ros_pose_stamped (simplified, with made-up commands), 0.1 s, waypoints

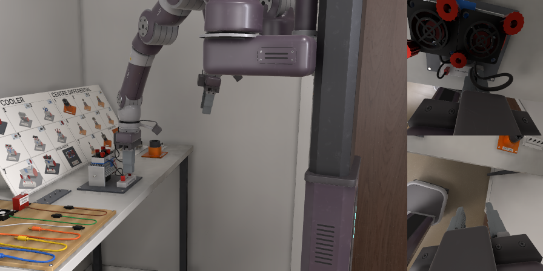R 323 -307 983, 24 -12 -96, 49 -84 22, 43. L 481 -56 806, 3 1 -100, 21 -98 -1, 6. Base. Camera -232 1018 1159, 38 -90 -19, -92 -39 1
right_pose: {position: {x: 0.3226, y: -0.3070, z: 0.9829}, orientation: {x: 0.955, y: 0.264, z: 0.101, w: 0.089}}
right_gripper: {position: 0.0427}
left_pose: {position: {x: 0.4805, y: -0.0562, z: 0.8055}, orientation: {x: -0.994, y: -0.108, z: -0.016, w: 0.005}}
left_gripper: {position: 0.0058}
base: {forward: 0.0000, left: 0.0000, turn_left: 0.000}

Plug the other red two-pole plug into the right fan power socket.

right_pose: {position: {x: 0.3220, y: -0.3076, z: 0.9840}, orientation: {x: 0.954, y: 0.267, z: 0.104, w: 0.093}}
left_pose: {position: {x: 0.4787, y: -0.0570, z: 0.8035}, orientation: {x: -0.994, y: -0.107, z: -0.014, w: 0.001}}
left_gripper: {position: 0.0000}
base: {forward: -0.0001, left: 0.0002, turn_left: 0.000}
